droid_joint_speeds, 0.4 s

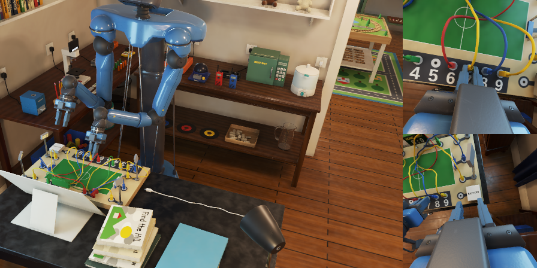R joints 17 -1 143 10 -110 -11, 445 -290 173, 53 0 -85, 0 -100 0, 35. L joints -46 13 99 -22 -89 41, 497 -91 55, 53 0 -85, -1 -100 0, 12. Torso joints 597. Base. Camera 1938 822 1306, -81 -19 -55, -28 96 8

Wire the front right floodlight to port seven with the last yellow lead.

[0.00, 0.00, 0.00, 0.00, 0.00, 0.00, 0.63, 0.00, 0.00, -0.01, 0.00, 0.00, 0.00, 0.71, 0.001, 0.000, 0.000, 0.000]
